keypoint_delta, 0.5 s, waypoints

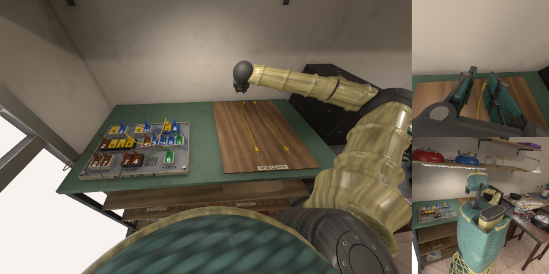R 210 386 775, 22 67 71, 96 -1 -28, 26. Base. Head -22 46. Camera 523, 0 72 69, 100 0 0

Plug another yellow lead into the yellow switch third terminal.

R522580498520460528518461522 B500500500 E501500
